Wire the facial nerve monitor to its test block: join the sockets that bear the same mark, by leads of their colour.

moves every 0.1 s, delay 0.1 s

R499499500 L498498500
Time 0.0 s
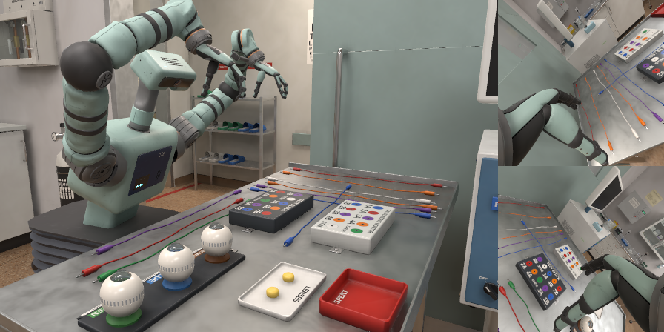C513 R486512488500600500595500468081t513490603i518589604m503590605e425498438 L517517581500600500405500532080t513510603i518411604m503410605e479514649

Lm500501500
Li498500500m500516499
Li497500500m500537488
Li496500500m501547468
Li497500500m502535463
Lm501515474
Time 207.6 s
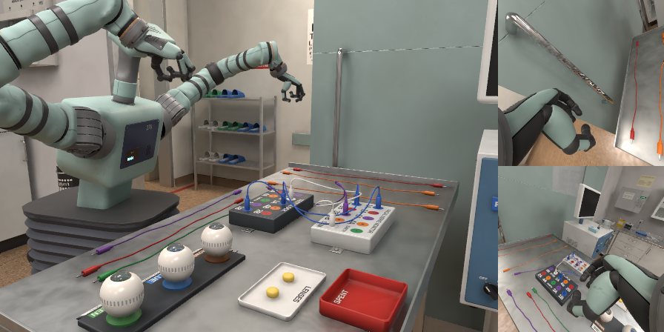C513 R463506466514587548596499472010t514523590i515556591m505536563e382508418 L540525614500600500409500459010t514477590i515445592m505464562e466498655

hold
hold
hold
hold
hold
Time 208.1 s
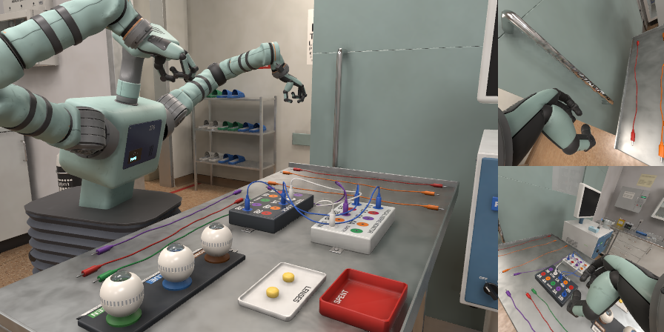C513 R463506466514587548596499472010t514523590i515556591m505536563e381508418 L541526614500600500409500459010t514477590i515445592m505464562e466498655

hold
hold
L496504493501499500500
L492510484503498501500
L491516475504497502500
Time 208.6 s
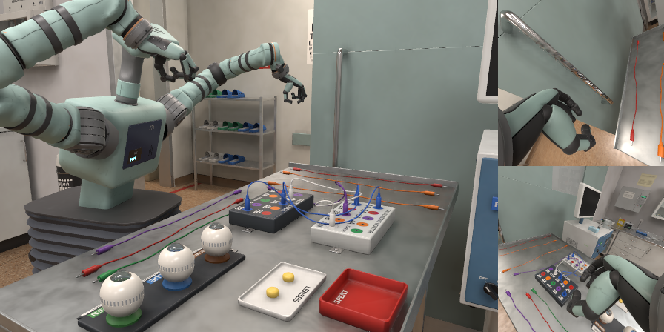C513 R464506467514587548596500472010t514523590i515556591m505536563e382508418 L541528612500600501409500458010t514477590i515445592m505464562e467497653

L490520468505496503500
L488524463506496503500
L487525461506496503500
L487525461505496503500
L487526461505496504500
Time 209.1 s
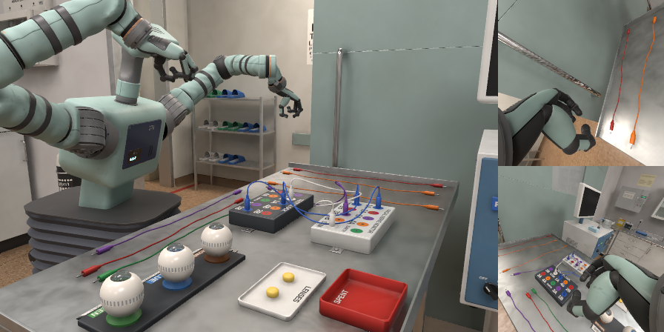C513 R464506466514587548596500472010t514523590i515556591m505536563e382508418 L535541593494599512412501452010t514477590i515445592m505464562e477489638

L486526460505496504500
L487525460505496503500
L487525460504496503500
L487525461504496504500
L487526462504496504500
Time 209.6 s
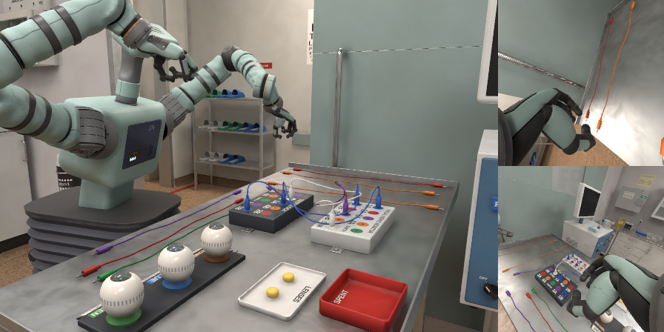C513 R464506466514587548596500472010t514523590i515556591m505536563e382508418 L527557569485596522417500444010t514477590i515445592m505464562e487485610

L487526462504497503500
L487527462504497503500
L488527464504497503500
L490525470503497503500
L492521476502497503500
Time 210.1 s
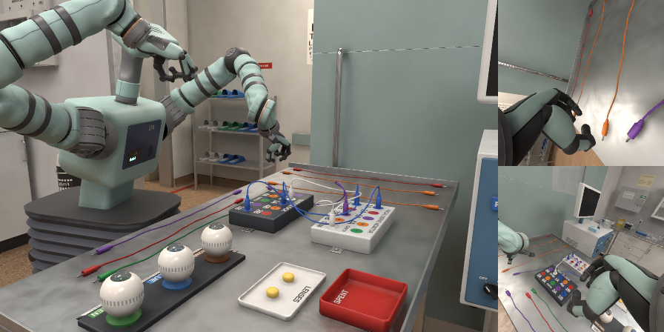C513 R464506466514587548596500472010t514523590i515556591m505536563e382508418 L521571550479593529420501440010t514477590i515445592m505464562e491491582

L494515484
L496510491500499501500
L498504496
L499501500500500500500
L499499501
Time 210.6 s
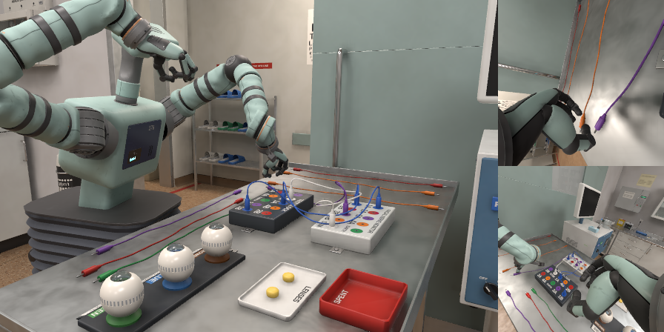C513 R464506466514587548596500472010t514523590i515556591m505536563e382508418 L519578543475592531422500437010t514477590i515445592m505464562e491496575

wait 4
L499499502
hold
L500498502
hold
hold
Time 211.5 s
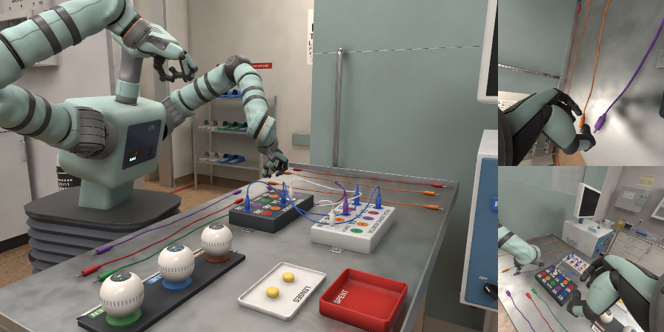C513 R464506466514587548596500472010t514523590i515556591m505536563e382508418 L519578543475592531422500437010t514477590i515445592m505464562e491496575

L499502502502500501500
L498507502504501503500
L498513502506501505500
L499516503507501506500
L499517503506501505500
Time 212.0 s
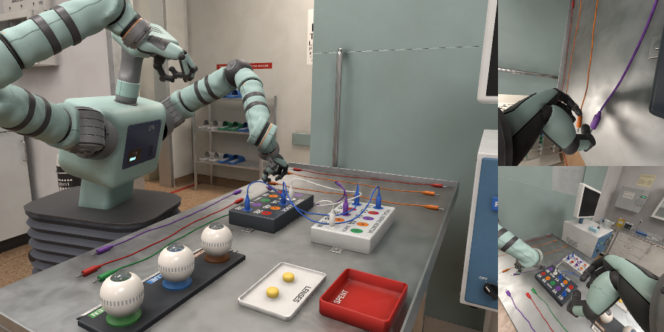C513 R464506466514587548596500472010t514523590i515556591m505536563e382508418 L518584544469587539421500438010t514477590i515445592m505464562e492501571

L498515503504501503500
L498510502502500502500
L499506501501500501500
L500503502
hold
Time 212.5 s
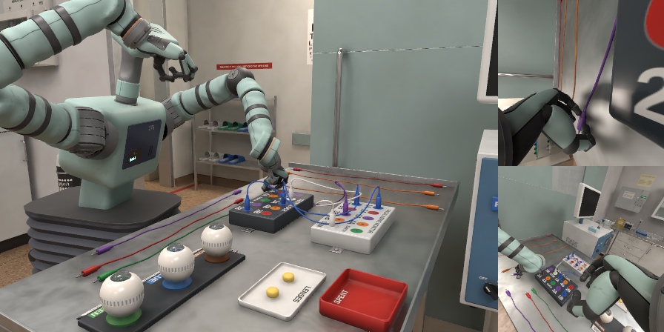C513 R464506466514587548596500472010t514523590i515556591m505536563e382508418 L518589545467584543421500439010t514477590i515445591m505464562e493506568

hold
L499500501t500498501i500501501
Lt501495499i501504499m500500499
Lt501491497i501508497m500500498
Lt502488495i502511495m500500497
Lt502489495i502510495m500500497
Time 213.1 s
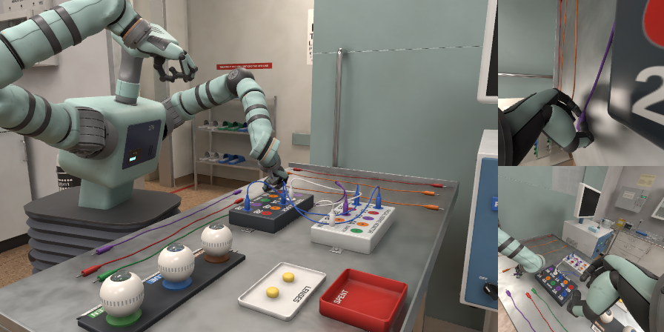C513 R464506466514587548596500472010t514523590i515556591m505536563e382508418 L518589545467584543421500439001t515471588i515450589m505464560e493506568

Lt502486493i503513493m500500497
Lm500500497
Lt502485492i503515492
L500500502t502485491i503516491m500500497
Lt502484491
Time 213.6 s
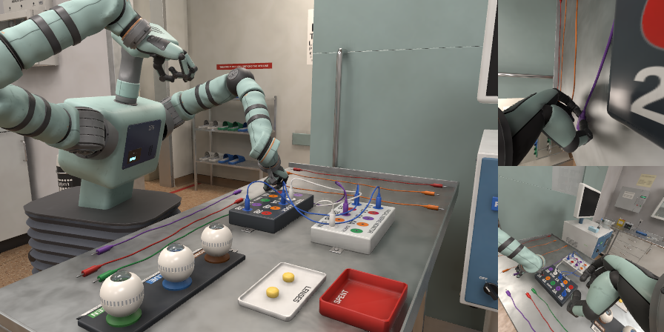C513 R464506466514587548596500472010t514523590i515556591m505536563e382508418 L518589545467584543421500439000t515470589i516450590m505464555e493506568

Lm500500498
L500499501
L499491501498502498500
L499482501495504496500m500499499
L500473499492505494500t501488493i501513493
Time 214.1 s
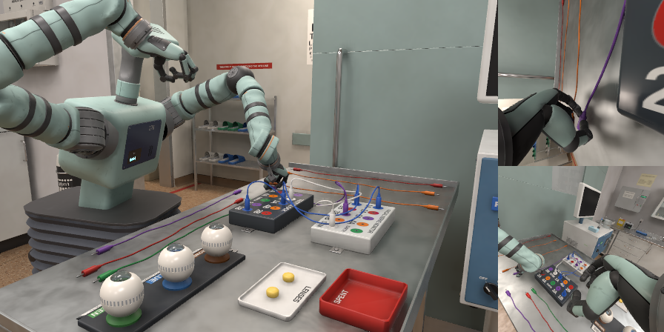C513 R464506466514587548596500472010t514523590i515556591m505536563e382508418 L518586545470586541419500441000t515470590i516450591m505464554e492502570

L501468496489506493500i502513492m500499499e497478522
L502467494488507492500t502486491i501514490m500499499e498481525
L503468492487507492500t503484490i501515489e497483523
L505470491487508492500
L505472490486508493500
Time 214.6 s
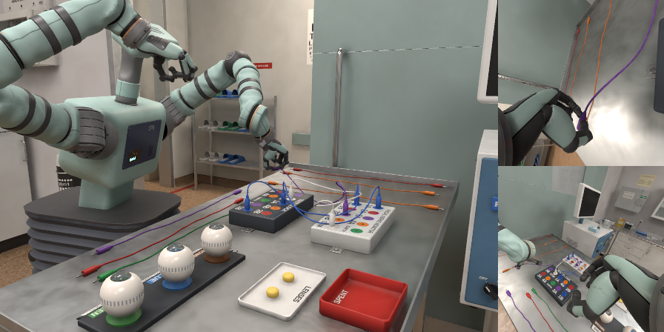C513 R464506466514587548596500472010t514523590i515556591m505536563e382508418 L520569540488597522412500453001t515470590i516451591m505462553e490490583

L505474489486508493500
L506476489486508493500t502485491i503514491
L506479489485508494500t502489494i502510494
L506481488485508495500t501493496i501507496m500500499
L507483488485508495500
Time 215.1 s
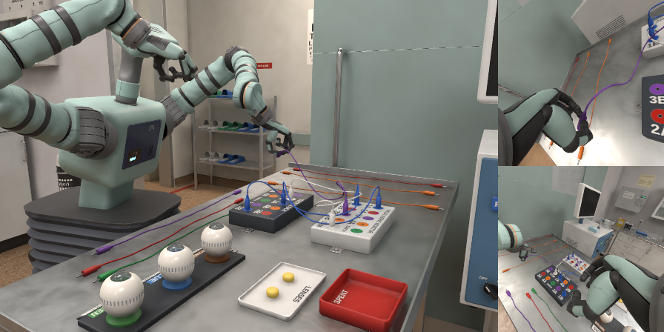C513 R464506466514587548596500472010t514523590i515556591m505536563e382508418 L525556531502600493405500468001t515471590i516451591m505462552e490487596

L508485487485508495500
L508488487485508495500m500500501
L507490487484508496500t501491496i502508495
L508492486484508497500t501489495i502510494
L509494486484508497500t501487493i502511492
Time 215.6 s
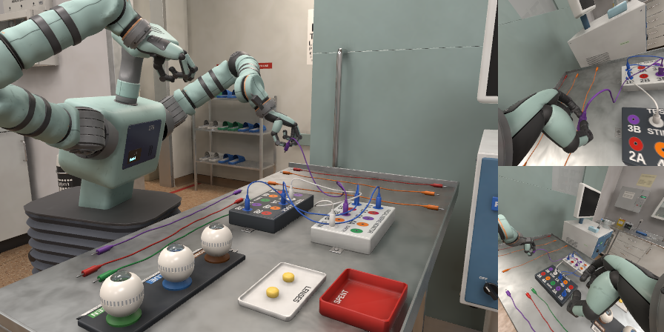C513 R464506466514587548596500472010t514523590i515556591m505536563e381508418 L530551522506593464401500483001t515471590i515451591m505462553e493492605

L509496485484508497500t502486492i503513492
L508498485484508498500t502484491i502515490
L509500485483508498500t503484490i501515489
L509502485483508499500
L509506486483508499500
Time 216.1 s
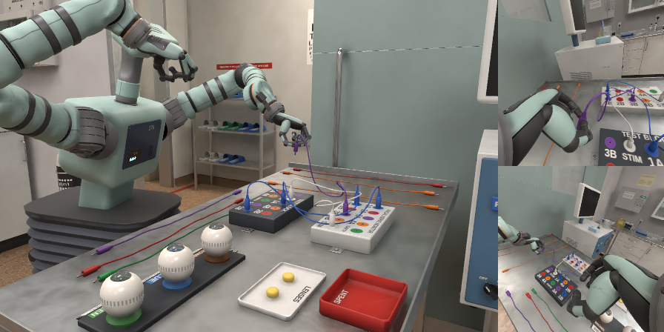C513 R464506466514587548596500472010t514523590i515556591m505536563e381508418 L534551512502580439400500497001t515470590i515451591m505462553e498503611

L509510486483508500500
L509517487484508501500
L508523489484508501500
L505527492486507501500
L503529495489505501500
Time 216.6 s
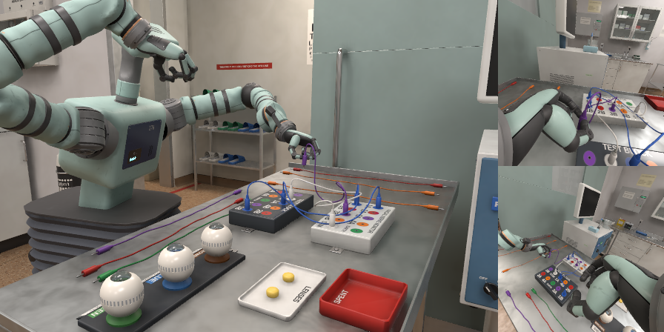C513 R464506466514587548596500472010t514523590i515556591m505536563e381508418 L539560505490559420401500512001t516470590i515451591m505462553e503523614

L501524498493503500500
L500517500496502500500
L499508501t500485491i503514490
L499502501499500500500t500489494i502510493m500500499
Lt499493496i501507496
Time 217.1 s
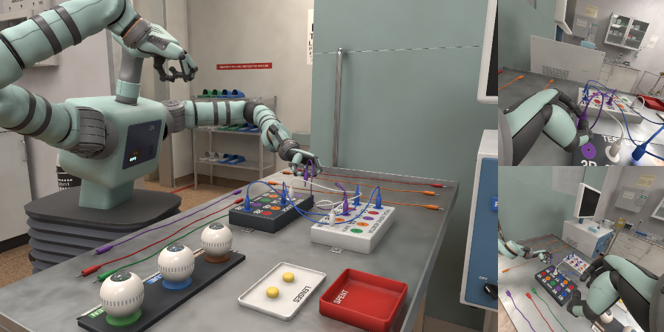C513 R464506466514587548596500472010t514523590i515556591m505536563e381508418 L539569504487553416401501516001t516470590i515451591m505462552e504533615

hold
hold
hold
hold
hold
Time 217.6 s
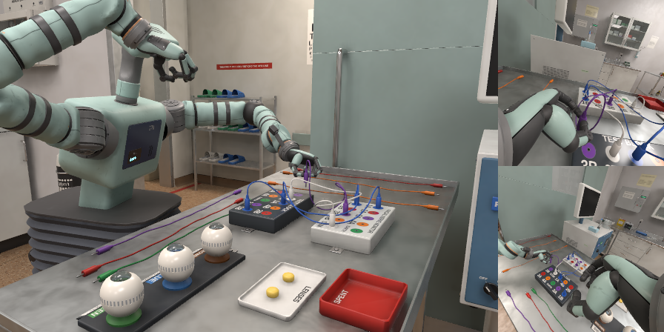C513 R464506466514587548596500472010t514523590i515556591m505536563e381508418 L539569504487553416401501515001t515471590i515451591m505462552e504533615

L499498501
hold
hold
L497499500
L494500498e501500497
L491502496e501502496
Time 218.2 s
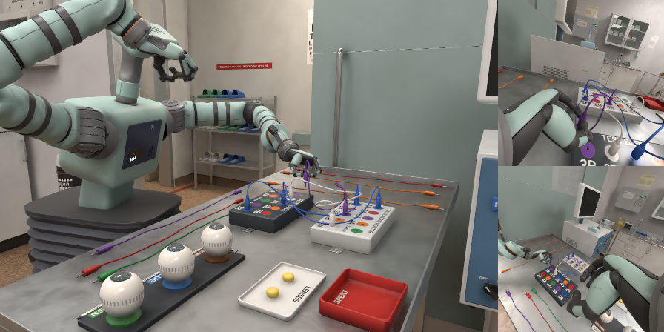C513 R464506466514587548596500472010t514523590i515556591m505536563e381508418 L538569503487553416401501515001t514471590i515451591m505462552e504533615

L488504495499500501500
L489505495
L492505497
L495505499
L497505500
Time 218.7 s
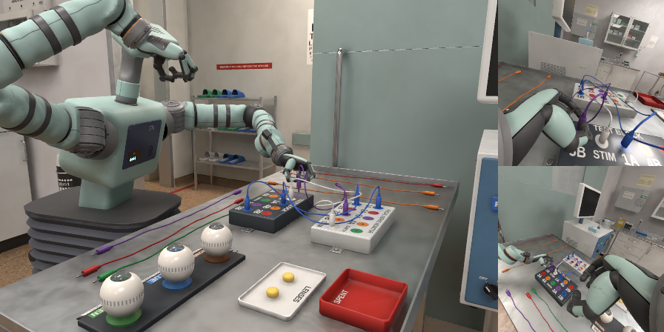C513 R464506466514587548596500472010t514523590i515556591m505536563e381508418 L534572501487552416401500515001t514471590i515451591m505462552e504538613

L499505501
L499504501
hold
L499500501t501492496i502508495m500500501
Lt501490495i502510493
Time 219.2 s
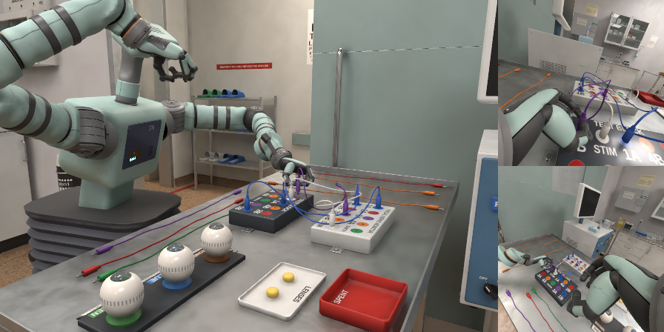C513 R464506466514587548596500472010t514523590i515556591m505536563e381508418 L534574501487552416401500515001t515471590i516451591m505462552e504539613

Lt501488494i502512492
Lt502486492i503513491
L499500501t503480487i504518486
L500501500t503481488i502517487
Lt504478486i504519485
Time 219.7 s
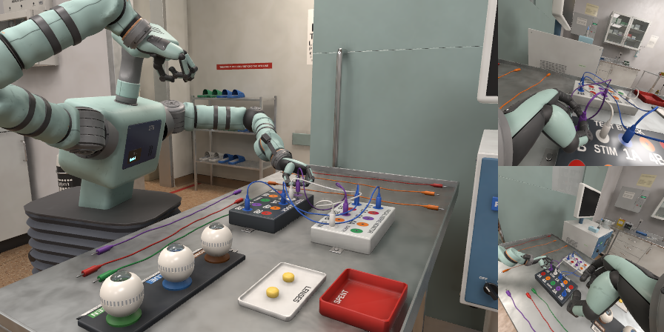C513 R464506466514587548596500472010t514523590i515556591m505536563e381508418 L534575501487552416401500515001t515471590i516451590m505462553e504540613

L499500501t504477484i505520484
hold
Li505520484
hold
L498500500
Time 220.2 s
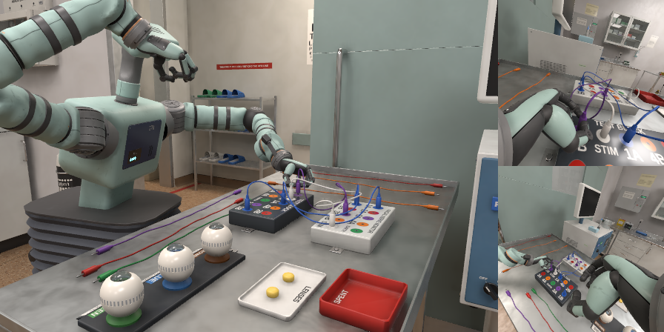C513 R464506466514587548596500472010t514523590i515556591m505536563e381508418 L534575501487552416401500515001t515471590i515451590m505462553e504540613

L498501500
L498503501
L498504501
L498505500
L498506500
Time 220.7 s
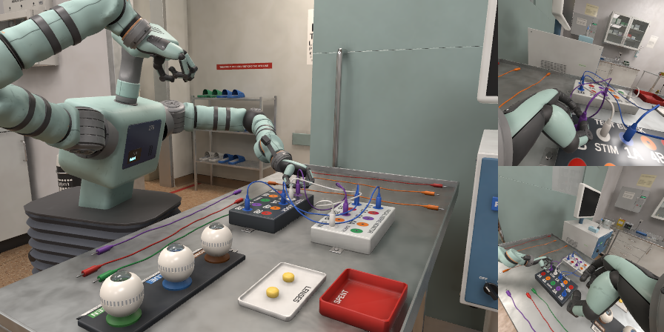C513 R464506466514587548596500472010t514523590i515556591m505536563e381508418 L534576501487552416401500515001t516471590i516451590m505462553e504541613

L498506500
L498505501
L498504501
hold
hold
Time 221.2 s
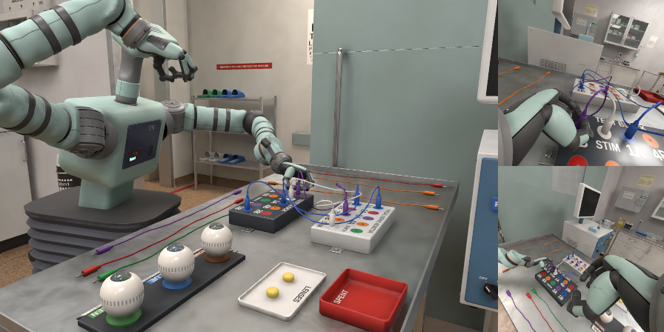C513 R464506466514587548596500472010t514523590i515556591m505536563e381508418 L534577500487552416401501515001t517470590i516451590m505462553e504543613

hold
L498502501t500488493i502512493
L498500501t499500500i500501500
Lt499501500i499499500
L498499501t499502500i499498500
L499496504t500502500i499498500
L500490509t500503500i499498500
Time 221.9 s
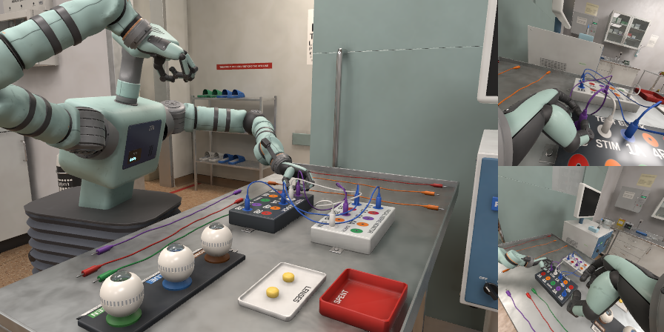C513 R464506466514587548596500472010t514523590i515556591m505536563e382508418 L533578501487552416401500515003t517471590i516449591m505462553e504542613

L501483515i499498500
L501476520t499503500i500498500m500501503e497475515
L502467521501500500500t499504500i500497500m500502506
L502461522503498500500t499503501m500502506
L500468524507495499500t499502501i500498501m500500505
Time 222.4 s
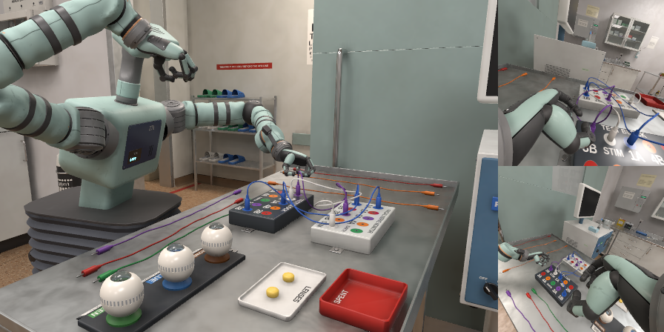C513 R464506466514587548596500472010t514523590i515556591m505536563e381508418 L535565510487553416401500515008t516476590i515445591m505464557e501527622

L498478526512492499500m500499504
L498486525514490499500t499500500
L498491523515489500500
L498495523515489501500
L498497524515489501500e493477498
